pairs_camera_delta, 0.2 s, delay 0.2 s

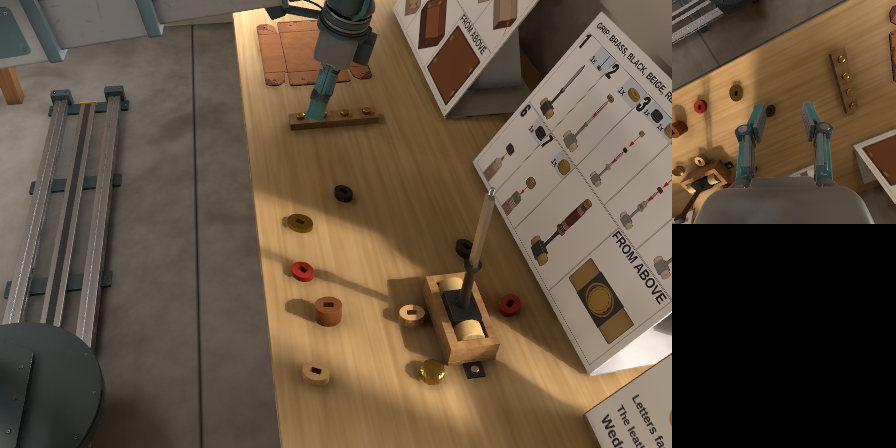R -22 -184 948, -24 59 77, 23 -74 64, 47. Camera 703, 2 -70 -71

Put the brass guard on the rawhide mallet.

position x=-26 y=+118 z=+1 rotation rx=+0.0 ry=+2.1 rz=+17.4
